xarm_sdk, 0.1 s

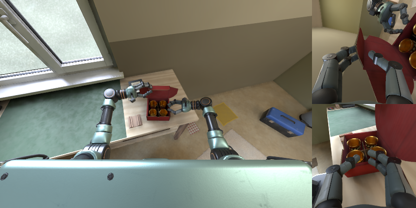R 506 -95 95, 15 90 -41, 99 -16 1, 18, tips 0 -18 145, 12 17 147, -12 17 146. L 559 44 229, 27 -96 -4, -17 0 -99, 24, tips 0 19 145, 12 -23 146, -12 -20 147. Base. Head 0 57. Camera 128 7 737, 53 0 -85, 0 -100 0
right.set_servo_cartesian([506.4, -94.9, 94.9, 179.0, -66.1, 81.7])
right.set_gripper_position(120)
right.move_thumb(0.0, -18.0, 145.2)
right.move_index(11.5, 16.9, 147.1)
right.move_middle(-11.5, 17.0, 146.4)
left.set_servo_cartesian([558.8, 43.7, 228.6, -92.5, -9.3, -164.0])
left.set_gripper_position(159)
left.move_thumb(0.0, 19.2, 145.4)
left.move_index(11.5, -22.8, 146.0)
left.move_middle(-11.5, -20.2, 146.9)
base.move(0.0, 0.0, 0.0)
head.move(0.0, 57.4)

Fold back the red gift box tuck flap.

right.set_servo_cartesian([506.0, -95.9, 90.6, 180.1, -65.6, 80.7])
right.set_gripper_position(139)
right.move_thumb(0.0, -18.1, 145.1)
right.move_index(11.5, 17.0, 147.0)
right.move_middle(-11.5, 21.8, 147.8)
left.set_servo_cartesian([561.3, 45.1, 234.7, -95.1, -18.0, -163.4])
left.set_gripper_position(151)
left.move_thumb(0.0, 19.1, 144.9)
left.move_index(11.5, -20.5, 145.8)
left.move_middle(-11.5, -19.8, 147.0)
base.move(-0.1, -0.1, 0.0)
